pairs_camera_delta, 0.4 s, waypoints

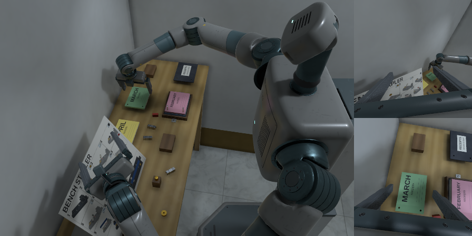R -203 -147 1620, 8 35 93, 98 14 -14, 128. L -248 104 1001, -44 -44 78, 72 -69 3, 128. Base. Camera 1203, -1 -66 -75

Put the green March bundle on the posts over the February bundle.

R: position x=+0 y=+10 z=+11 rotation rx=+0.1 ry=-0.1 rz=+0.0 grip=-6 | L: position x=+0 y=+0 z=+0 rotation rx=+0.0 ry=-0.1 rz=+0.1 | base forward=+0 left=+0 turn_left=+0.0
